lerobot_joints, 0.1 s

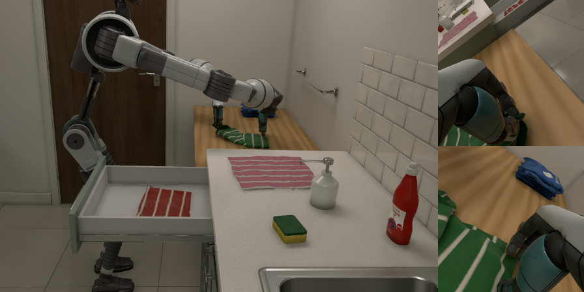R joints 90 20 -89 61 105 -48 -48, 830 43 843, 1 2 -100, 22 97 2, 46, tips 22 25 153, 29 91 154, 6 91 154. L joints 77 50 -76 105 100 -59 -57, 585 109 876, 0 -3 -100, 16 99 -3, 0, tips 22 -51 151, 29 -70 154, 6 -67 153. Torso joints 508. Base. Camera 95 -2014 1503, 22 92 -33, 98 -22 5
{"right_j1.pos": 90.3, "right_j2.pos": 20.1, "right_j3.pos": -88.8, "right_j4.pos": 61.4, "right_j5.pos": 105.1, "right_j6.pos": -47.6, "right_j7.pos": -48.3, "right_grip.pos": 38, "right_thumb_x.pos": 21.6, "right_thumb_y.pos": 24.9, "right_thumb_z.pos": 153.3, "right_index_x.pos": 29.5, "right_index_y.pos": 91.1, "right_index_z.pos": 154.4, "right_middle_x.pos": 5.8, "right_middle_y.pos": 90.8, "right_middle_z.pos": 154.3, "left_j1.pos": 77.5, "left_j2.pos": 50.2, "left_j3.pos": -76.2, "left_j4.pos": 104.6, "left_j5.pos": 99.8, "left_j6.pos": -59.5, "left_j7.pos": -56.7, "left_grip.pos": 0, "left_thumb_x.pos": 21.5, "left_thumb_y.pos": -51.2, "left_thumb_z.pos": 151.4, "left_index_x.pos": 29.3, "left_index_y.pos": -69.8, "left_index_z.pos": 153.6, "left_middle_x.pos": 5.8, "left_middle_y.pos": -67.4, "left_middle_z.pos": 152.6, "t1.pos": 508.2, "forward.pos": 0.0, "left.pos": 0.0, "turn_left.pos": 0.0}

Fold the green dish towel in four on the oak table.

{"right_j1.pos": 89.5, "right_j2.pos": 19.8, "right_j3.pos": -88.6, "right_j4.pos": 60.6, "right_j5.pos": 104.9, "right_j6.pos": -47.3, "right_j7.pos": -48.6, "right_grip.pos": 38, "right_thumb_x.pos": 21.8, "right_thumb_y.pos": 24.9, "right_thumb_z.pos": 153.3, "right_index_x.pos": 29.4, "right_index_y.pos": 91.1, "right_index_z.pos": 154.4, "right_middle_x.pos": 5.8, "right_middle_y.pos": 90.4, "right_middle_z.pos": 154.1, "left_j1.pos": 77.5, "left_j2.pos": 50.2, "left_j3.pos": -76.2, "left_j4.pos": 104.6, "left_j5.pos": 99.8, "left_j6.pos": -59.5, "left_j7.pos": -56.7, "left_grip.pos": 0, "left_thumb_x.pos": 22.8, "left_thumb_y.pos": -57.2, "left_thumb_z.pos": 149.5, "left_index_x.pos": 29.2, "left_index_y.pos": -64.3, "left_index_z.pos": 151.6, "left_middle_x.pos": 5.8, "left_middle_y.pos": -67.7, "left_middle_z.pos": 152.3, "t1.pos": 508.2, "forward.pos": -0.1, "left.pos": 0.0, "turn_left.pos": 0.0}
